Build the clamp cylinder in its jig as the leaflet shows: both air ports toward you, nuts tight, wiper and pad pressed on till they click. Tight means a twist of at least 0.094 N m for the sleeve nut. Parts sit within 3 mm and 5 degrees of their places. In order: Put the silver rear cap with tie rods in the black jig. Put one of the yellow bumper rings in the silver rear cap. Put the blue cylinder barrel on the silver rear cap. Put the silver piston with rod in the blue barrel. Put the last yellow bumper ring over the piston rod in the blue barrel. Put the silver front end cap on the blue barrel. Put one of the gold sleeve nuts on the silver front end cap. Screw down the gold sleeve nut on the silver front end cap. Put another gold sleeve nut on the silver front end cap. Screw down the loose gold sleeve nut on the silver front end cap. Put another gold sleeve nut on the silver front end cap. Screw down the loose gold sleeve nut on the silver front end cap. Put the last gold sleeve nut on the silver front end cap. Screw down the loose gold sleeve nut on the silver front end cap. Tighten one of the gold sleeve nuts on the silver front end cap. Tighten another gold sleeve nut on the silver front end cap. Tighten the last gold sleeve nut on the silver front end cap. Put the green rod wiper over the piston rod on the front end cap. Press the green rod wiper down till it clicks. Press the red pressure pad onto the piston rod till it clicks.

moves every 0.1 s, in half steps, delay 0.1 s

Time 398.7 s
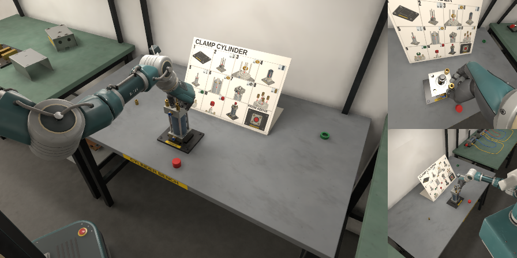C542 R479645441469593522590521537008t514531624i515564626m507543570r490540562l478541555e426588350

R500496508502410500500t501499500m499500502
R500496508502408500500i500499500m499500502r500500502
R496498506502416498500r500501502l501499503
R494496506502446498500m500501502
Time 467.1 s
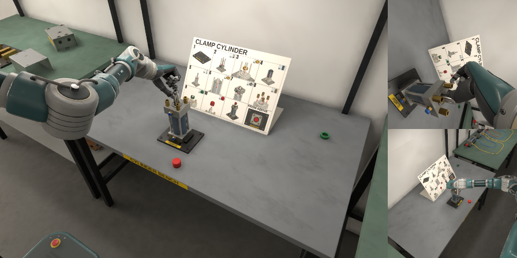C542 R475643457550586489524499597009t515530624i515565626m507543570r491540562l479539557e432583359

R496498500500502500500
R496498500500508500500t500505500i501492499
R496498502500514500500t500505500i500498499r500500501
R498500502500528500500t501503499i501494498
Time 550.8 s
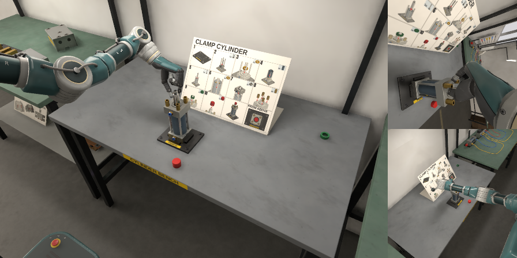C542 R476645457501587451600501504001t514534624i516555625m507545562r490543555l478542551e412589406

R498496500498528500500
R498498500500522500500
R498496498500520500500e473422576
R496494496500516498500e473424568
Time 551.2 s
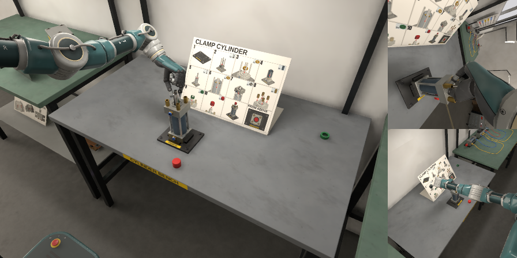C542 R476645457492587451599502486001t514534624i516555625m507545562r490543555l478542551e408579419

hold
hold
hold
R496496500502492500500t506525490i504478490e519536464
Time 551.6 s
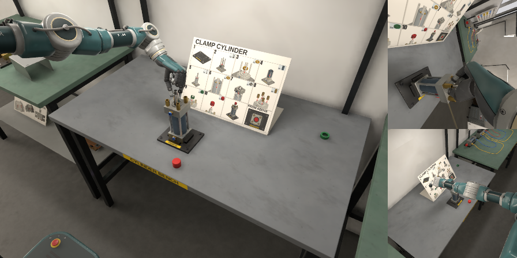C542 R475645457491587451598501483001t514534624i516555625m507545562r490543555l478542551e406573423

R494498500500484500500t502508498i501493498e527564434
R492498496500476500500t500499500i500501500
R492498496500464500500t500499500
R492498498500450500500t500499499i500502499
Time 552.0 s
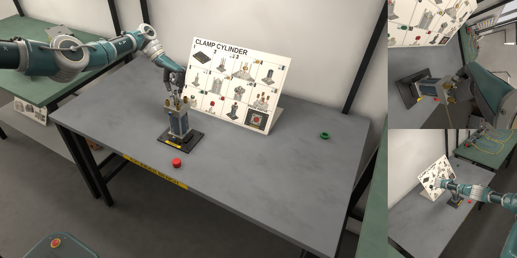C542 R476645458499587451600500499005t514531625i516557625m507545562r490543555l478542551e412587409

R490498496500440500500t500499499
R490498494500422500500t501497500i499505500m500500502r500499502l500499501
R490498494500402500500i499506500m500499505r500499504l500498504
R488500492500392500500i499504500m500497506r500498507l501497504
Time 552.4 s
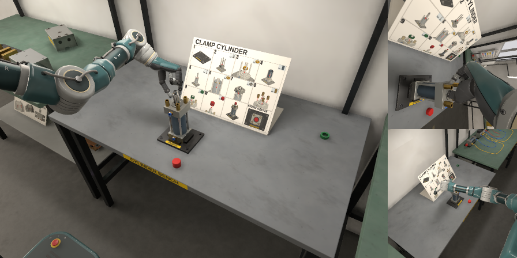C542 R475645458521587454591500541009t514529624i516561625m507545564r490542557l478541551e416594393

R488500492500396500500t501500500m499499506l501499505
R490500496500430500500t501501500i500500501r500500502
R494498498500468500500m500501504r500500502l500500503
R496500502t500501500m500501503r500500502
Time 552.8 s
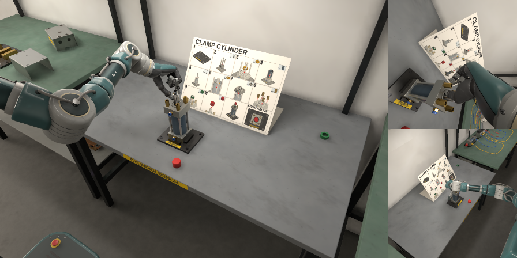C542 R475644457544586474552499585010t515529624i515564626m506543571r490541563l478539557e424595368

Rm500500502r500499503l500500502
Rm500500502r500500502
Rl501500501
hold
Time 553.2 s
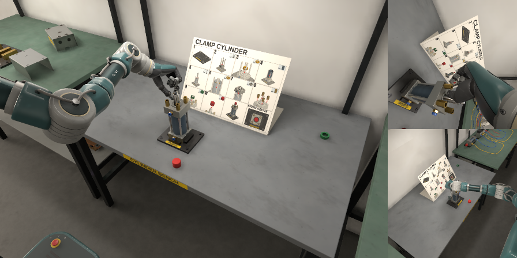C542 R475644458543586474552500585009t515529624i515564626m506543573r490540565l478539559e424595368

R498498498
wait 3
Rt500505500i501494500
hold
Rt500505500i501493500
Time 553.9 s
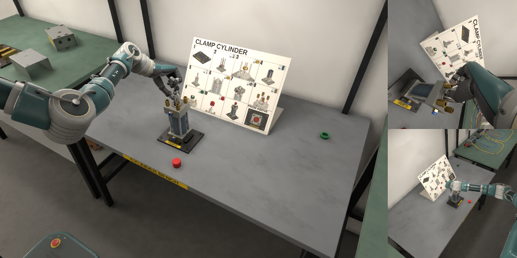C542 R475644457543586474552500585005t515532625i516561626m506543574r490540566l479539560e424595368

Rt500500499i500493500
Rt500505498i500494498
Rt502518494i503482492m500500498r500500498l500500498
Rt503531487i506472484m500500497r500500497
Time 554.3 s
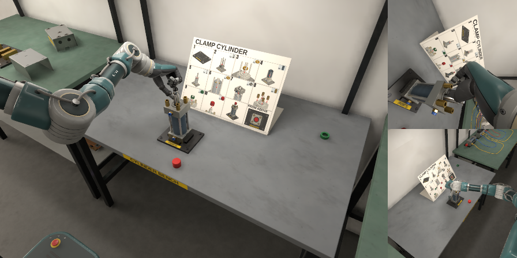C542 R475644457543586474552500585002t515533624i516556626m506543574r490540565l479539559e424595368

Rt504535483i507468481m500500497l501500497
Rt504534484m500500497r500500497
Ri507468482m500500497r500500497l501500498
Rm500500497l500500498
Rm500500497r500500497l500500498
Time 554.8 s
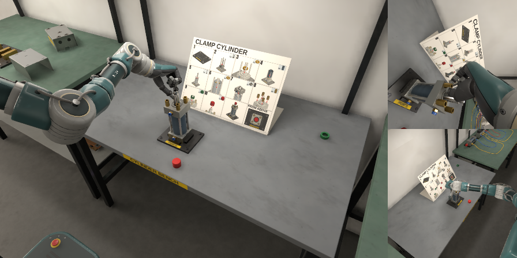C542 R475644457543586474552499585000t515535624i516556625m507544569r491540561l479539556e424595368

hold
Rm500500497r500501497l500501498
R498496500500508500500
R498496502500532500500m500500497r499501498l500501498
R500498502500554500500
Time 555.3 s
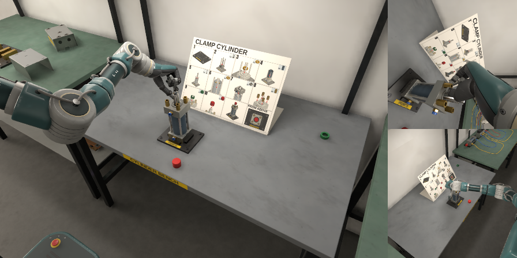C542 R475645457541586471559500581000t515535624i516556625m507544565r490541557l479540552e423596371

R502498504500566500500
R500496502500560500500m500501499r500502499l500501499
R498496500500536500500
hold
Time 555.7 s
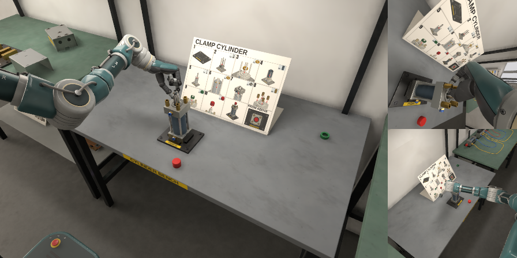C542 R475645457526587458585500553001t512534624i516556625m507545563r490543556l478541551e418597384

hold
R498496496500506498500t509534483
R498496498498510500500
R498496498498508500500
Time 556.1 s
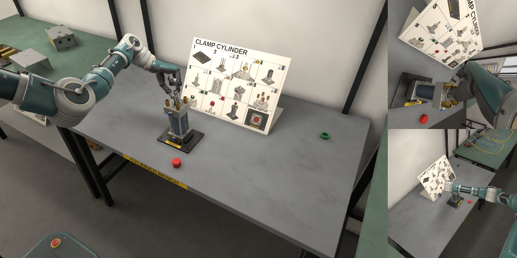C542 R475645457525587457586500550001t513534624i516556625m507545563r490543556l478542551e418597385

hold
hold
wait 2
R496496498500502500500
hold
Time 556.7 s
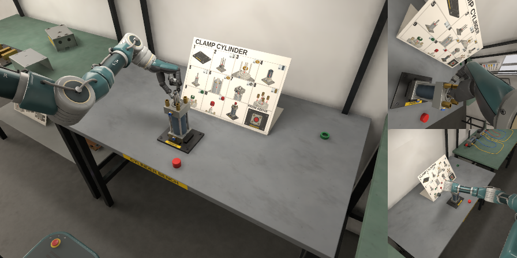C542 R476645457525587457587500549001t513534624i516556625m507545563r490543556l478542551e418597386

hold
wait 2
Rt509534483
hold
hold
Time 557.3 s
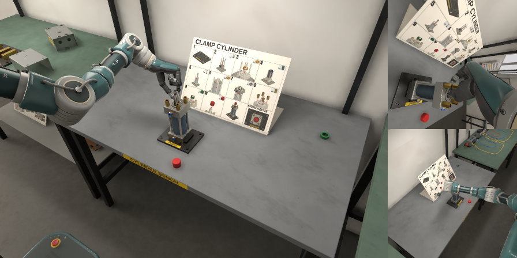C542 R476645457524587457587500549001t513534624i516556625m507545563r490543556l478542551e417597386

R498496498500510500500
R498496498500518500500
R498498498500516500500
hold
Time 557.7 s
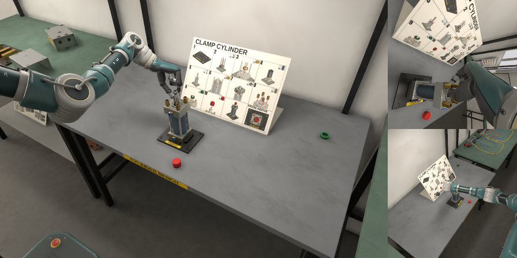C542 R476645457521587455591500541001t513534624i516556625m507545563r490543556l478542551e417597389

R496496498t510534483i507469483
hold
hold
hold
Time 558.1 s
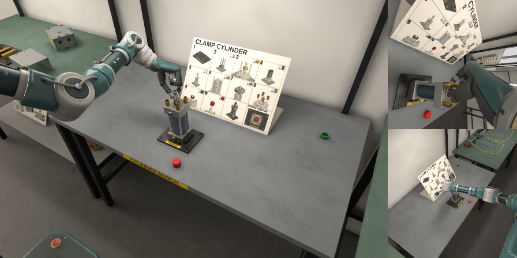C542 R476645457520587455591500541001t514534624i516556625m507545563r490543556l478542551e417597389

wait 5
R496498498500496500500t505519493i503484493
R494496498500488500500t501500500i500499500
R494490498500482500500t500499500i500501500
R494480496500482500500t500498500i500501500
R496464498500488500500i500501499
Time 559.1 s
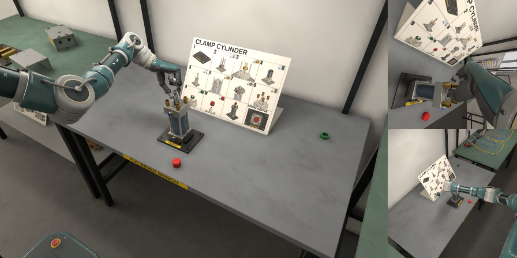C542 R476644457524587457587500549004t514532624i516558626m507545563r490543556l478542551e418597385

R496450498t500498499i500501499
R494444498498496502500t500495500i499506500m500498503r500499504l500499503
R492444494496492502500t501496500m500497505
R490454490496478504500i499505500m500500505r500497504l501498506e522482470
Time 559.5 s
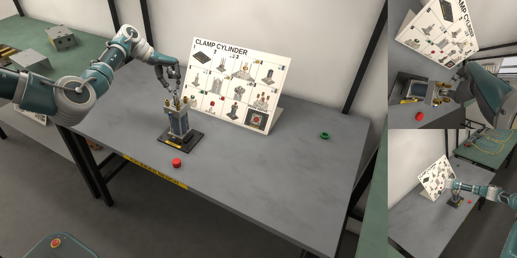C542 R475636457526587458585500553007t514530624i516560625m507544564r490543557l478541552e420596383

R488468486494464506500m500500504r500499505
R486484482492450506500i500501500r500499505l500500503
R484494482492444506500m500500502r500500504l500500502
R482498482492440504500m500500502l500500502
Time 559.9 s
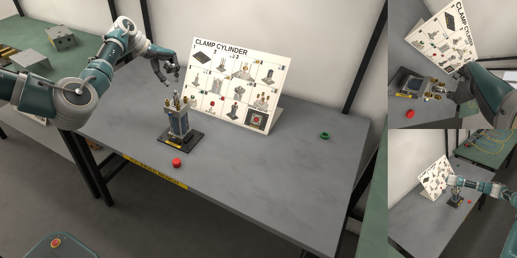C542 R474629454535586462567506574011t515528624i515566625m507543570r490540564l478540558e425592371

R484500482492440504500t500501500
R484500482492440504500m499500502r500500501
R484502482492440504500m499500502
R484502480490440502500m500500502
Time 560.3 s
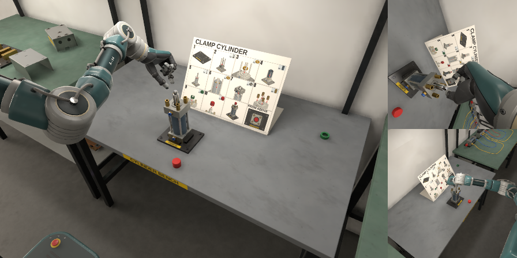C542 R471629451547584474531512594011t515528624i515566625m506543572r490540566l478539559e429588358

R486504480490442500500m500501502
R488504482492448500500
R488506486494456500500
R490504490496468500500
